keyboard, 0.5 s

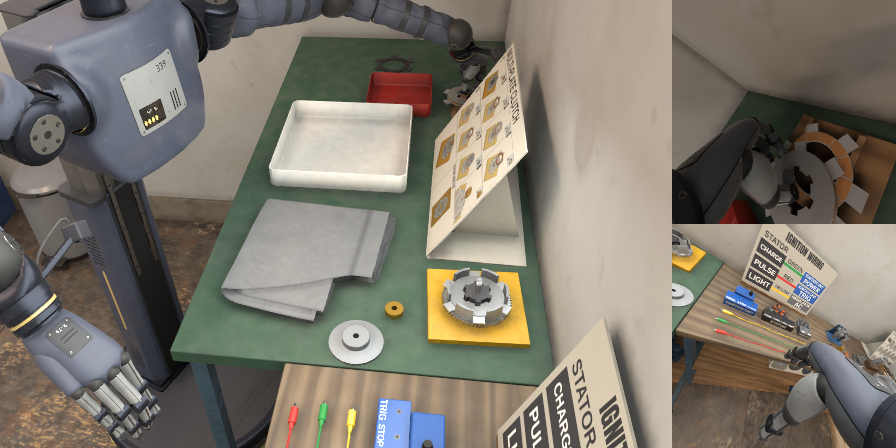R -298 653 444, 0 100 0, 87 0 -49, 96, tips 15 -12 123, 21 106 124, 4 106 125, -13 107 122, -28 104 102. L 337 828 1497, -4 100 4, -61 1 -79, 13, tips 17 -23 108, 19 -59 109, 6 -44 68, -10 -41 61, -22 -40 56. Camera 1705, -2 65 76, 100 4 0

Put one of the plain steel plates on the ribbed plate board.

L> f3 z7 thumb 0 8 2 index -1 -11 2
